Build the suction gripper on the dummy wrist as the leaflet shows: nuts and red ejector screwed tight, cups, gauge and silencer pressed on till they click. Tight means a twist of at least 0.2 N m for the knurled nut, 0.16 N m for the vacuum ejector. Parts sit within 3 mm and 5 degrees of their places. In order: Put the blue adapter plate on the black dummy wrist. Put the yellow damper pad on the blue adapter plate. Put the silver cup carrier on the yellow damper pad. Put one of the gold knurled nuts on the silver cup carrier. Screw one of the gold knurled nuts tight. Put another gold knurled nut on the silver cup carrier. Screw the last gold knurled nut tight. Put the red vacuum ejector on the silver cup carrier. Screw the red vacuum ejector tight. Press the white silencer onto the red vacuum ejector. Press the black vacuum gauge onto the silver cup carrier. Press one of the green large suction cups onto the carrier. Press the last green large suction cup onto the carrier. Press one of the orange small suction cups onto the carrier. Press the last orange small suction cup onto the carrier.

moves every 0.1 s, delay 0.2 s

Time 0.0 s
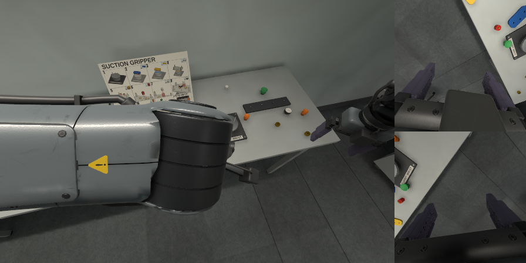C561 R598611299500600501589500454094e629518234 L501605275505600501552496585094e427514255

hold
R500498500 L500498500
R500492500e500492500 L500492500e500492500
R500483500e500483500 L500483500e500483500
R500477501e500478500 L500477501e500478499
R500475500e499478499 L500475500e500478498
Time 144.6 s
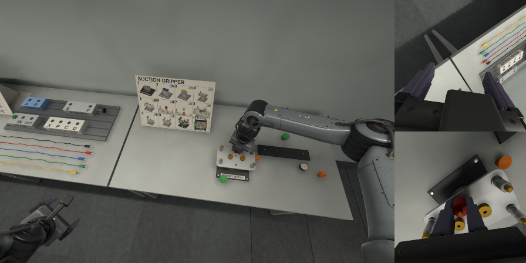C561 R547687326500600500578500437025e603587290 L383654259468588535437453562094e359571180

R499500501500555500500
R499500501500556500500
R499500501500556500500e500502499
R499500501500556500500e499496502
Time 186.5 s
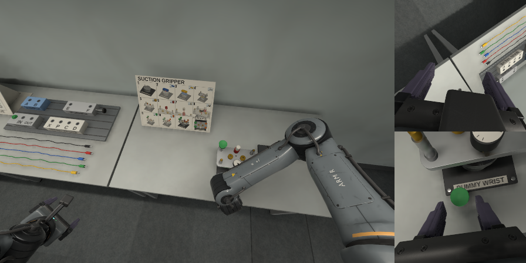C561 R530699291507587549599500486056e573597297 L383654259468588535437453562094e359571180

R502518511e510504497
R501517510e513508495
R501514508e511507495
R501509505e508505497
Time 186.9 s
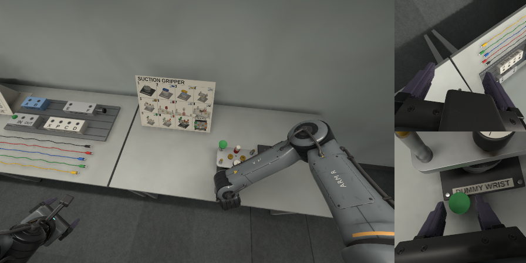C561 R531707295508587549599500486056e577600295 L383655259468588535437453562094e359571180

R499504503e504502499
hold
R500500500
R501500500500500500479
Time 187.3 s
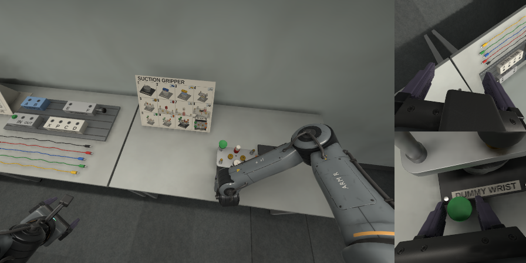C561 R531709297507587549599500486056e579601295 L383654259468588535437453562094e359571180

hold
hold
hold
hold
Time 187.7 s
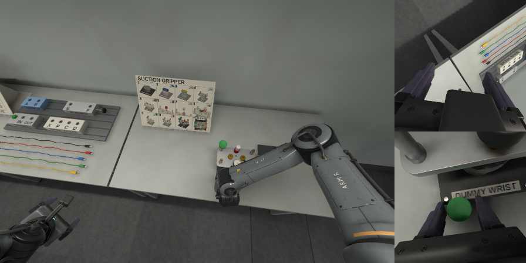C561 R531709297507587549599500486056e579601295 L383654259468588535437453562094e359571180

hold
hold
hold
hold
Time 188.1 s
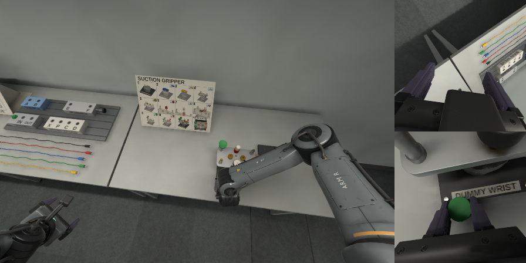C561 R531709297507587549599500486037e579601295 L383654259468588535437453562094e359571180

R500489500
R500475500
R499461502500498500500
R498451504500496500500
R497444512500490500500
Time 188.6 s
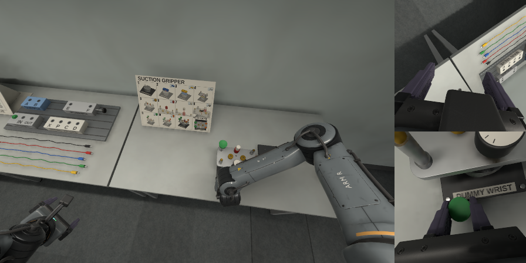C561 R531701297507587549599500486036e582597295 L383654259468588535437453562094e359571180

R495444519500483499500e525453505
R494456525500478499500e533452498
R491469528500474500500e542461488
R491479526500475500500
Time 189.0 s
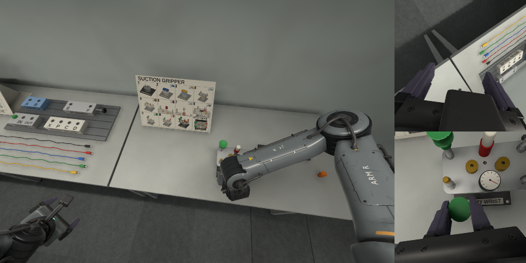C561 R529678303497587550600500506036e593580296 L383654259468588535437453562094e359572180

R493491518500483501500
R495503510500491501500
R498506504500496501500
hold
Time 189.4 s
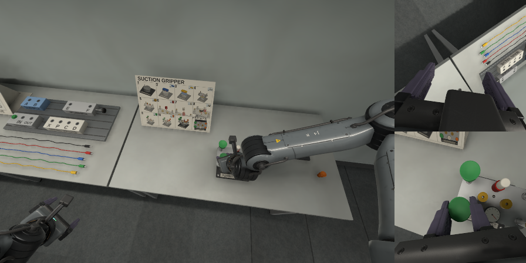C561 R526671312483587547594500535036e604573292 L383654259468588535437453562094e359571180

R501501500500499500500
hold
hold
R499503501
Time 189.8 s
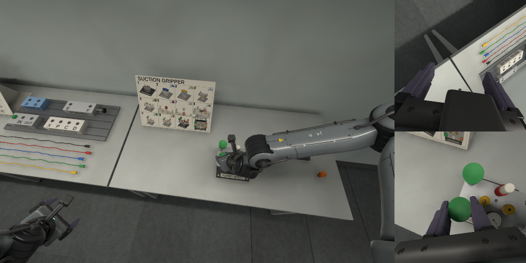C561 R526673313481587546593500538038e605574291 L383654259468588535437453562094e359571180

R499505501
R499505500
R500503500
R501502500
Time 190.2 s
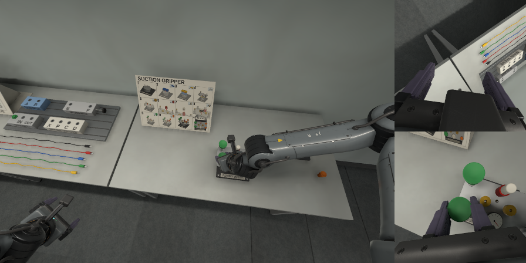C561 R525674313481587546593500537038e605575291 L383654259468588535437453562094e359571180

R500503500
R500503500
R500503500
R500502500
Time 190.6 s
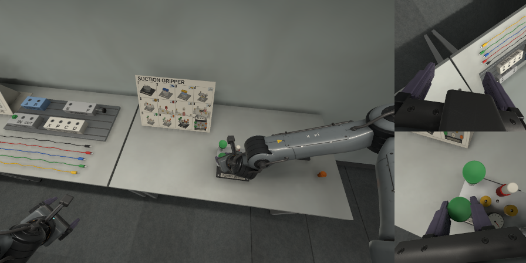C561 R525675313481587546593500537038e605575291 L383654259468588535437453562094e359571180

R500502500
hold
hold
hold
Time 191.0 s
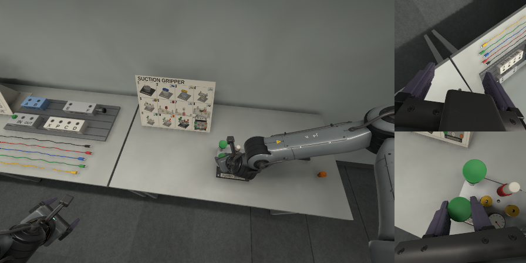C561 R526676313481587546593500537038e605576291 L383654259468588535437453562094e359571180

R500500500500500500490
hold
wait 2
R500502500
R500505500
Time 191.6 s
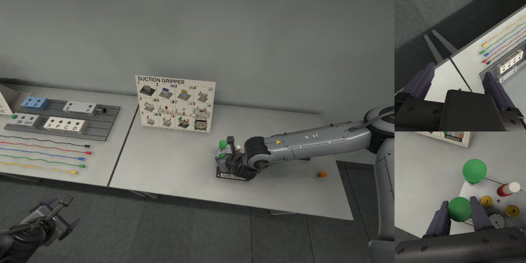C561 R526676313481587546593500537038e605576291 L383654259468588535437453562094e359571180

R500507500
R500510499
R500511499
hold
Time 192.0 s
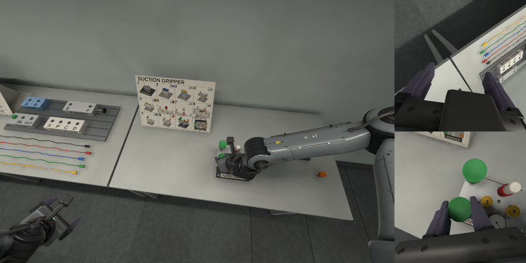C561 R525677313481586547593500538038e604577291 L383654259468588535437453562094e359571180

hold
R501506499
R501502499
R500500499
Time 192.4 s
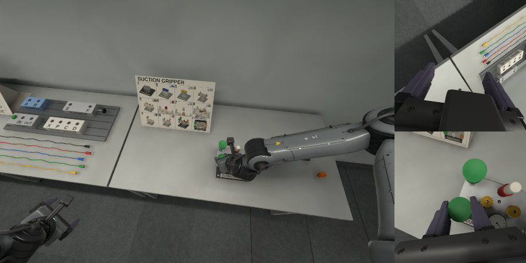C561 R525677313481586547593500537038e605577291 L383655259468588535437453562094e359571180

R500498500
R500498500
hold
hold
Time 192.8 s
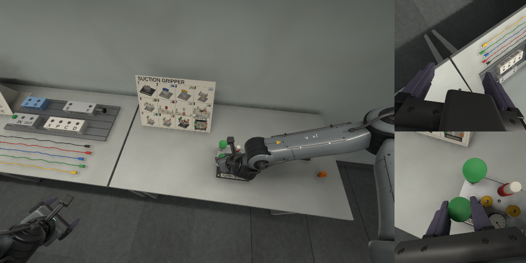C561 R526677313481587546593500538038e605577291 L383654259468588535437453562094e359571180

R500498500500500500513
hold
hold
hold
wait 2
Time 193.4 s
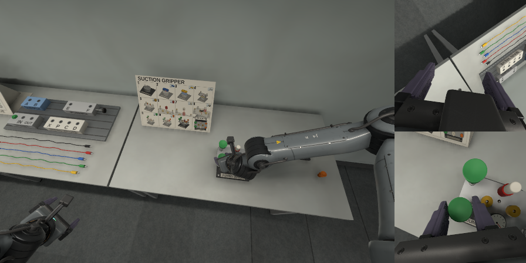C561 R525676313481587546593500538051e605576291 L383654259468588535437453562094e359571180

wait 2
R502491495
R505482490500501500494
R511479488
R518482487500503500500e515487492
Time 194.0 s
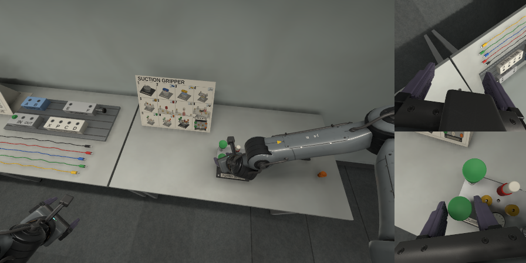C561 R526675312481587546593500537051e606576291 L383654259468588535437453562094e359571180

R536491489500508499500
R552500491500512499500
R561507491500514500500e554511451
R563511492500515500500
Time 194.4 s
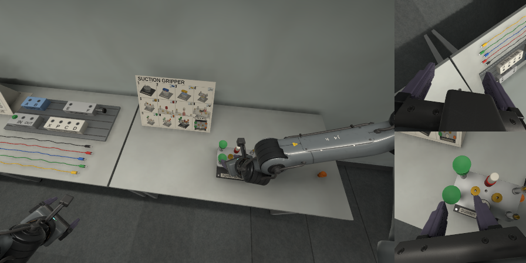C561 R535668307484587547595500531045e613571286 L383654259468588535437453562094e359572180

R562512493500515500500
R561512495500514500500
R562513495500514500500
R562514494501515500500
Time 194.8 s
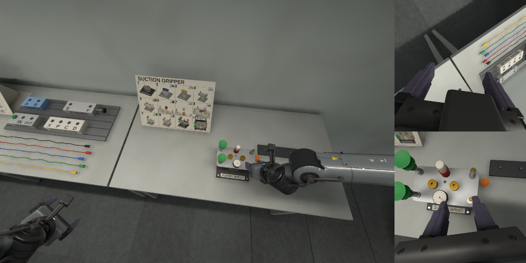C561 R565672303496587549600500507045e639575256 L383655259468588535437453562094e359572180

R562514494501515500500
R561514495500515500500
R561514496500515500500
R561515496500514500500
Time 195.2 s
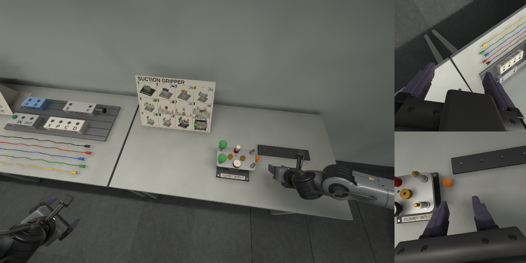C561 R593678300508587549599500485045e647573234 L383655259468588535437453562094e359572180

R561516495500514500500
R561516495500515500500
R561516496500515500500
R560517496500514499500
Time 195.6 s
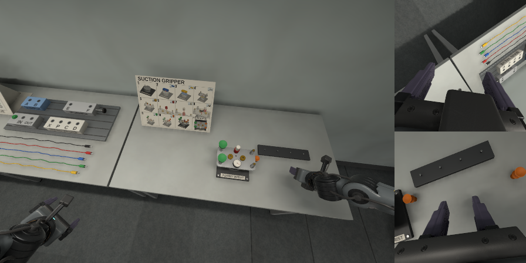C561 R620685298518587546593500463045e648571225 L383655259468588535437453562094e359571180

R558519497500513499500
R554521499500512500500
R540518501500509500500
R524514503500505500500
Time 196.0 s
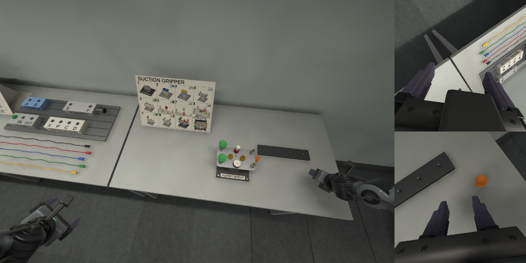C561 R646694296528587541583500445045e648571227 L383655259468588535437453562094e359571180

R511509502500503500500
R505505501
Re500500505
hold
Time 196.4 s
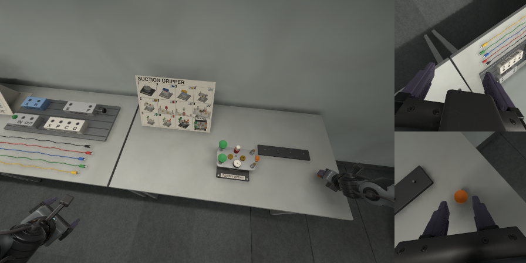C561 R655699297530587539579500439045e647572231 L383655259468588535437453562094e359571180

hold
hold
hold
hold
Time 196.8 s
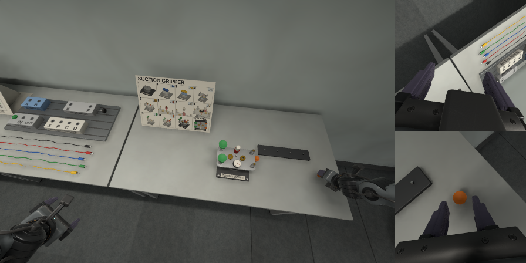C561 R656699297530587539579500438045e647572232 L383655259468588535437453562094e359571180

R502507503
R505515506
R505519508
R505518508
R505514506
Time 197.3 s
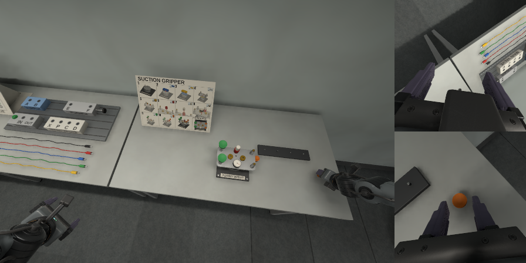C561 R657705299530587539579500439045e645575238 L383655259468588535437453562094e359571180

R504509504
hold
R500501500
R500500500
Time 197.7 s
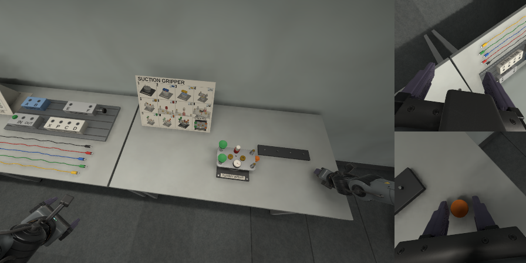C561 R659709301530587539579500438045e644578243 L383655259468588535437453562094e359571180

R500500500500500500480
hold
hold
hold
hold
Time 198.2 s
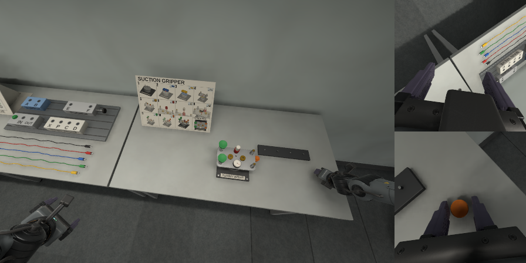C561 R659709301530587539579500438035e644578243 L383655259468588535437453562094e359571180

hold
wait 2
R497492496
R492483493
R482477495500497500500
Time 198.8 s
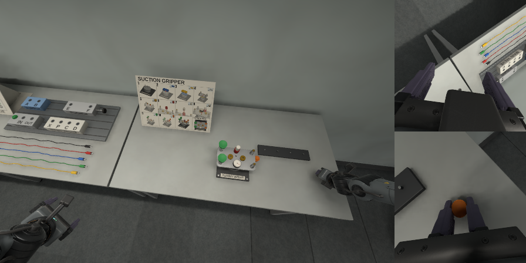C561 R659709301530587539579500438026e644577242 L383655259468588535437453562094e359571180

R471475500500494500500
R458475506500492500500
R450476511500490500500
R446478515500488500500
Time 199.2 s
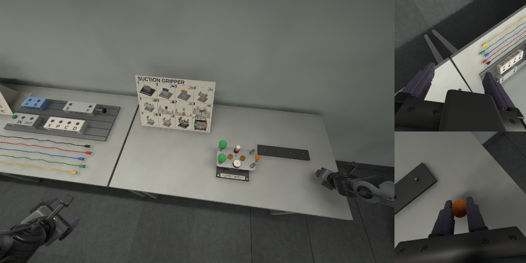C561 R649698299528587541582500443026e647572233 L383655259468588535437453562094e359571180

R445479516500488500500
R445480516500488500500
R445481516500488500500
R445482517500488500500
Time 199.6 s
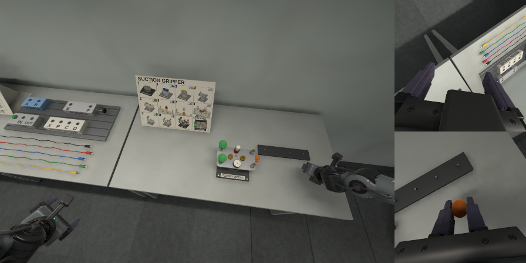C561 R628690305522587545590500457026e647572233 L383655259468588535437453562094e359571180

R445482518500488500500
R445482517500487500500
R444482516500487500500
R444482517500488501500
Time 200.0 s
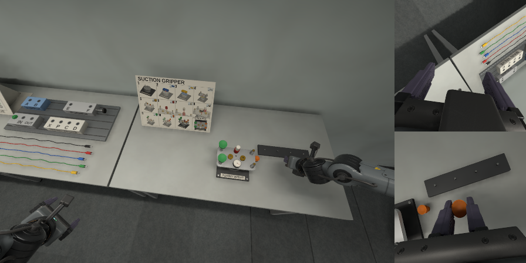C561 R601680314512587549597500476026e644575244 L383655259468588535437453562094e359571181

R445483517500488500500
R449484515500488500500
R455487513500490500500e480503532
R472497508499494500500e485502523
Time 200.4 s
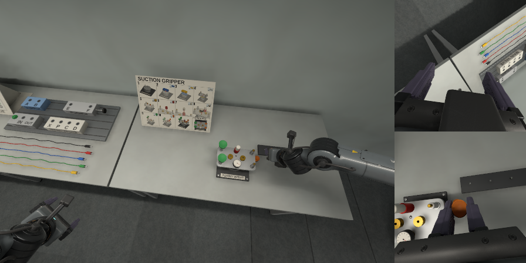C561 R577673321503586550600500495026e637578259 L383655259468588535437453562094e359571181

R488506504e492502512
R497508500500499500500
R499504500
hold
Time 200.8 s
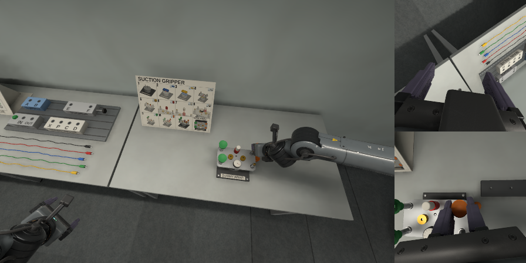C561 R566672324499587549600500503026e633579265 L383655259468588535437453562094e359571181

hold
hold
R500502500
R500504500
R500504500
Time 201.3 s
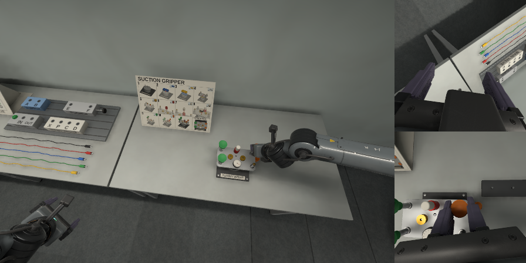C561 R566673324498587550600500504028e632579266 L383655259468588535437453562094e359571180

R500503500
R500503500
R500503500
R500503500
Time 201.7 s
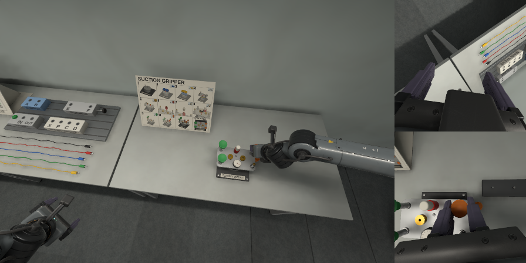C561 R566675324498587550600500504028e632580266 L383655259468588535437453562094e359571180

R500503500
R500502500
R500502500
hold
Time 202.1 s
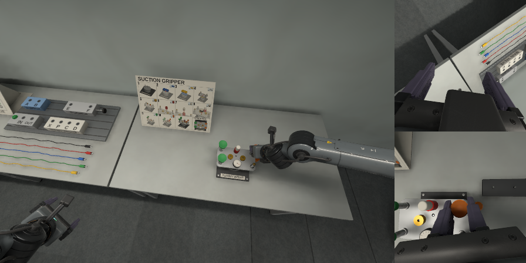C561 R566676324498587550600500503028e632580266 L383655259468588535437453562094e359571180

hold
hold
R500499500500500500490
R500500500500500500490
R500500500500500500490
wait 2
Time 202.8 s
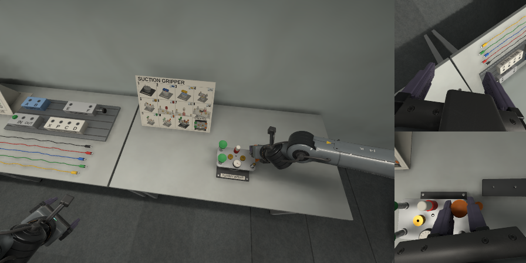C561 R566676324498587550600500503028e632581266 L383655259468588535437453562094e359571180

hold
R500502500
R500505500
R500507500
R500508499
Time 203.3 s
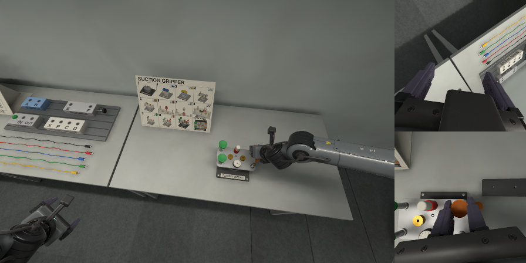C561 R566677324499587550600500503027e632581266 L383655259468588535437453562094e359571180

R500509499
R500509498
hold
hold
